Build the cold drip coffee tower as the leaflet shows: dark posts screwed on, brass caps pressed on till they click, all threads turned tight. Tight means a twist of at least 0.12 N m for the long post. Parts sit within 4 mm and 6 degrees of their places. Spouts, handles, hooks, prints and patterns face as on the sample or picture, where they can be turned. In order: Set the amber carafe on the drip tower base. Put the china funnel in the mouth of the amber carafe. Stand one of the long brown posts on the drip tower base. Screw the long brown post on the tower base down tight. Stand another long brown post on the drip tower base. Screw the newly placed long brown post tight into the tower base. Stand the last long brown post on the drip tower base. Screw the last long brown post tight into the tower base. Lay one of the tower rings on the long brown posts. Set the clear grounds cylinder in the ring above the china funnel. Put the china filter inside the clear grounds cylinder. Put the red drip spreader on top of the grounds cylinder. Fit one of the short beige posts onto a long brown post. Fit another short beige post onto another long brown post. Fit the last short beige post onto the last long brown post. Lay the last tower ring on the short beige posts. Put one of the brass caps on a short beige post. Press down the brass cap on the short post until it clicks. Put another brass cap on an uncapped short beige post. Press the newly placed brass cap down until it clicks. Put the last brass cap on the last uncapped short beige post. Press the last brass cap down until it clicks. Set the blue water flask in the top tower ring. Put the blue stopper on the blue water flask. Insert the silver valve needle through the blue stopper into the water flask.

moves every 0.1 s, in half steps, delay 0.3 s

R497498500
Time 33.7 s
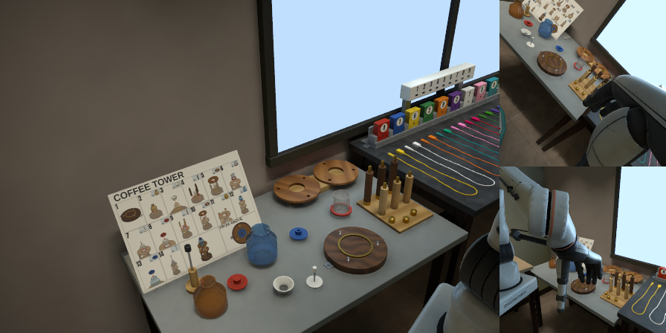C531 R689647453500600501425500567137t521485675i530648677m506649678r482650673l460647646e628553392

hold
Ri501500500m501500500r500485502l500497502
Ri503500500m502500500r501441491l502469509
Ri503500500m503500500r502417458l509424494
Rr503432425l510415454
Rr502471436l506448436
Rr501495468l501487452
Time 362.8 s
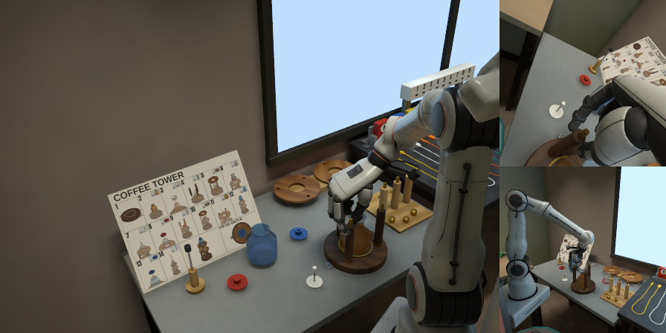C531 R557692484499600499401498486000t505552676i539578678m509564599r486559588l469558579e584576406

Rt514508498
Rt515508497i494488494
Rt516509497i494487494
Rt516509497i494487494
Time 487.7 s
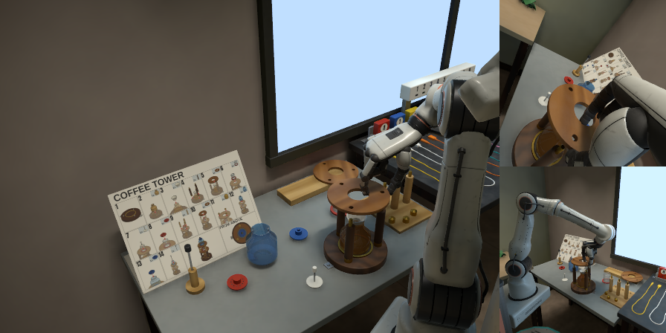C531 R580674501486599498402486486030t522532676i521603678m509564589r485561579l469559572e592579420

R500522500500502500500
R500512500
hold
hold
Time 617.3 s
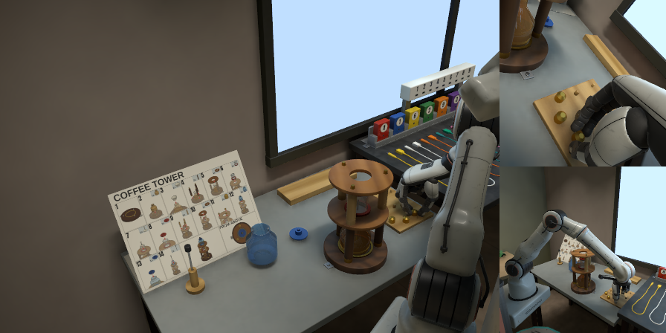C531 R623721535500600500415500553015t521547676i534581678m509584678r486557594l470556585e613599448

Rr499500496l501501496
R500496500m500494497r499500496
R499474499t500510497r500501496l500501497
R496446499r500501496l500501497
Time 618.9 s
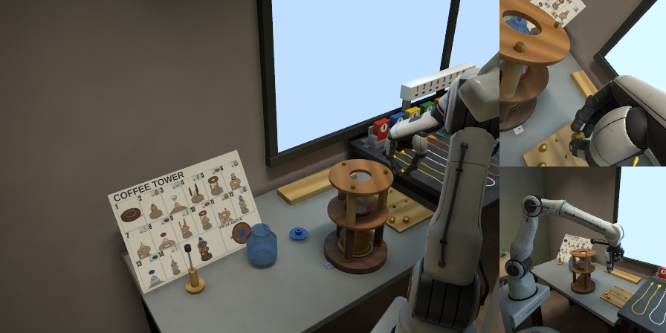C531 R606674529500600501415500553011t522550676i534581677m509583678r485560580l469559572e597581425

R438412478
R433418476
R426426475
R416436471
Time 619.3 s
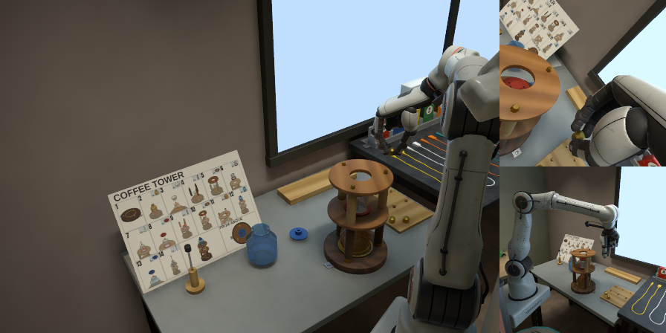C531 R594653525500600501415500553011t522550676i534581677m509583678r485560580l469559572e591578415

R409456466
R407476466t499512497m500492496r500501499
R416508471
R433536476
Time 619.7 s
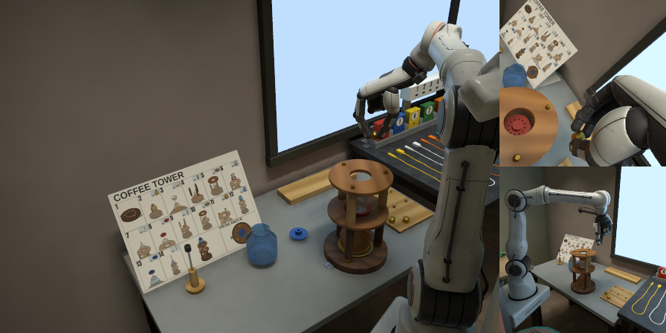C531 R578637520500600500415500553011t522550676i534581677m509583678r485560580l469559572e586576406

R462550487
R489548494
R501530499
hold
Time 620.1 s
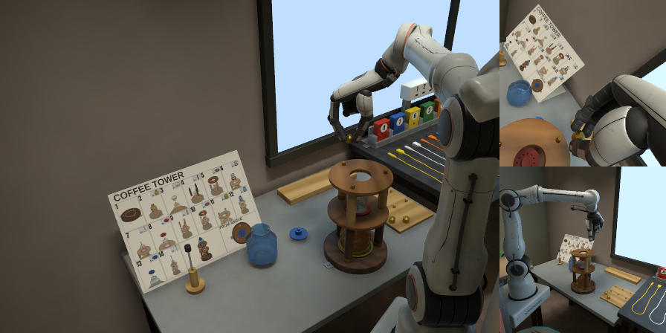C531 R559638513501600500415501553011t522550677i534581677m509583678r486561579l469559572e584576397

hold
hold
hold
hold
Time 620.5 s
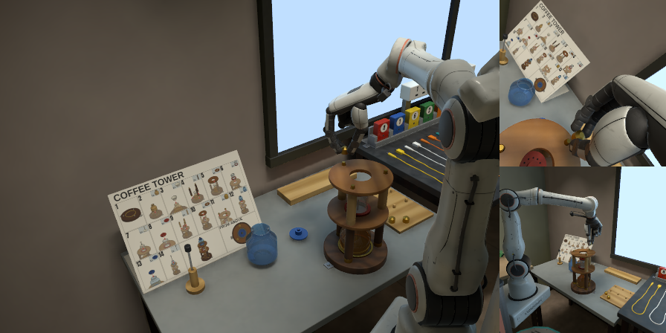C531 R558645513500600500415500553011t522550677i534581677m509583678r486561579l469559572e584576397

R500500500
R503500500
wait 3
R497512497
R496524496
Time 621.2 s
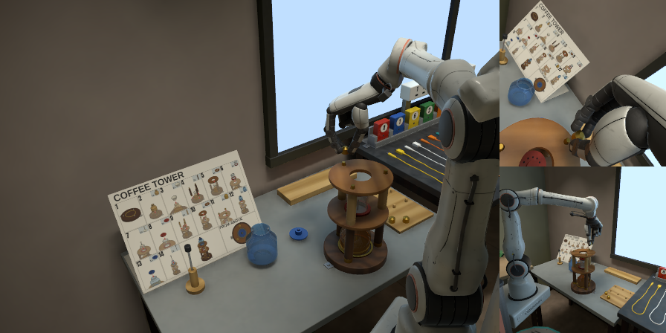C531 R558645513500600500415500553011t522550677i534581677m509583678r486561579l469559572e584576397

R497528497
R499520499
R499510499
R500502497
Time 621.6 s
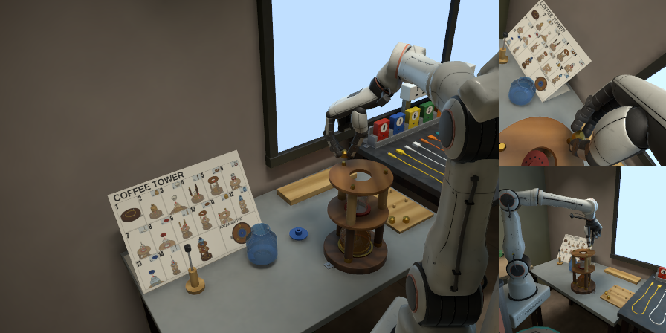C531 R558648513500600500415500553011t522550677i534581677m509583678r486561579l469559572e584576397

hold
hold
hold
R499500499
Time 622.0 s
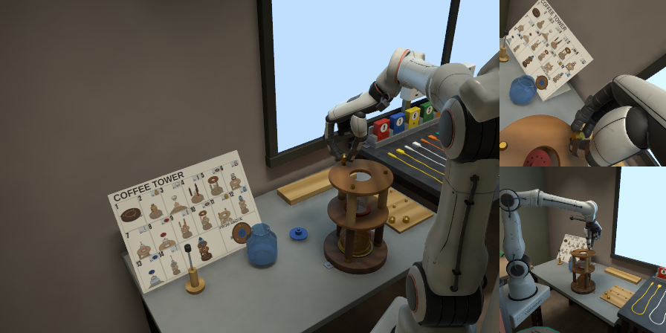C531 R558651512500600500415500553011t522550677i534581677m509583678r486561579l469559572e584576397

R500502497
R500506497
R500508500t498511497m500491496
R500508500
R501508499
R501508499
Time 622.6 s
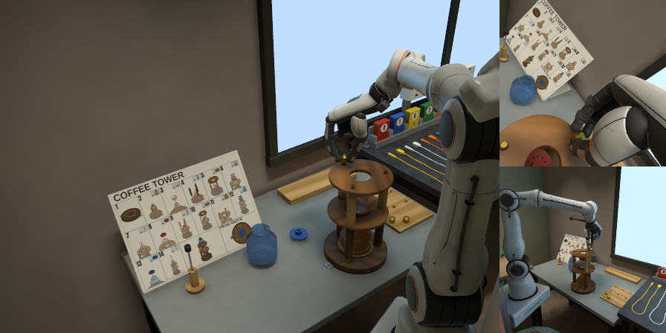C531 R558651512500600500415500553011t522550677i534581677m509583678r486561579l469559572e584576397

R499508499
R499508499
R500508500
R501510499
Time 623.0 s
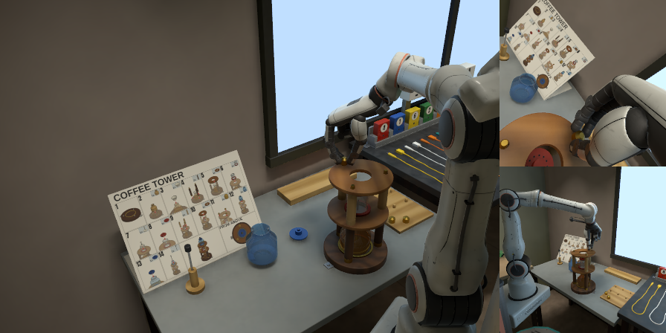C531 R558653512500600500415500553011t521550677i534581677m509583678r486561579l469559572e584576397

R501512499
R500500500
hold
R500500500t500512496i499497499
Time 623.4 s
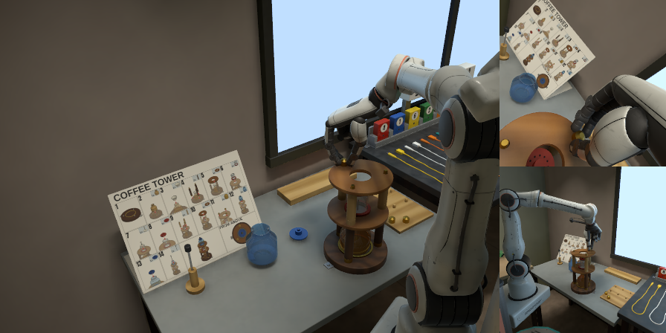C531 R558654512499600500415499553011t521550677i534581677m509583678r486561579l469559572e584576397

hold
hold
hold
R501502499
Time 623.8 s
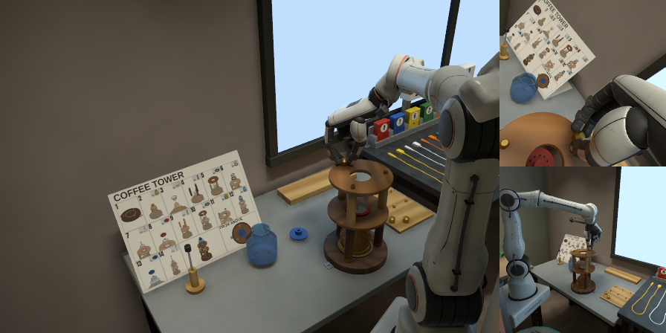C531 R558654512500600500415500553011t521550677i534581677m509583678r486561579l469559572e584576397

R501506499
R501508499
R500512500
R500516500
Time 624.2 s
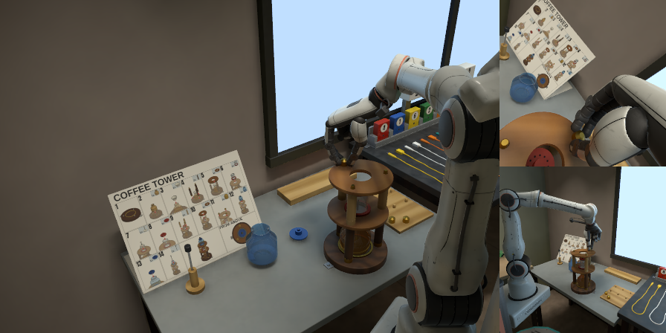C531 R558654512500600500415500553011t522550677i534581677m509583678r486561579l469559572e584576397

R501520499
R500500500
Rt501513497i499496499m499494498
hold
hold
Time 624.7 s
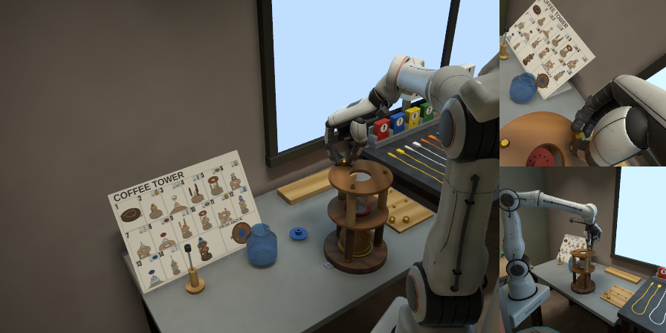C531 R558654512500600500415499553011t522550676i534581677m509583678r486561579l469559572e584576397

hold
hold
R500500500
hold
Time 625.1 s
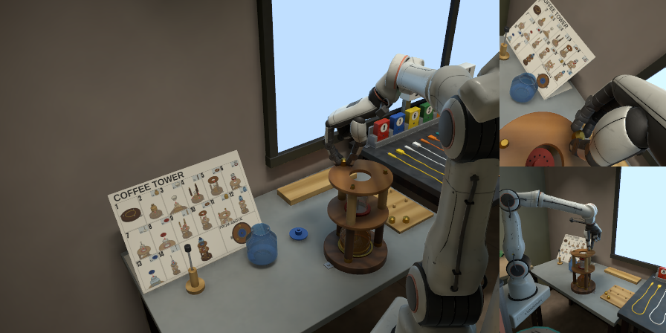C531 R558654512500600500415500553011t522550677i534581678m509583678r486561579l469559572e584576397

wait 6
Rt499512496m500493497
Rt499507498i499497499m500496499
R501500499t500501500i500499500m500499500
Rt500499500i500501500m500501500r501500500l499500500
Rt500499500i500502500m500502500
